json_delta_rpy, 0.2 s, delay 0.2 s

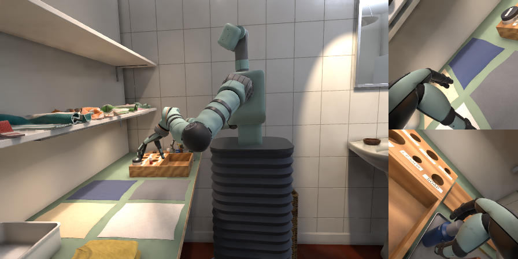R 442 -364 83, 0 0 -100, 100 0 0, 50, tips 13 8 104, 18 70 105, 3 71 105. L 398 231 183, 0 0 -100, -100 -10 0, 81, tips 13 10 103, 18 -89 104, 3 -90 105. Base. Camera 14 1196 438, 19 -97 -14, -98 -19 -4

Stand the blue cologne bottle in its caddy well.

{"right": {"position": {"x": -0.2, "y": -0.5, "z": -3.1}, "grip": 0.61}}
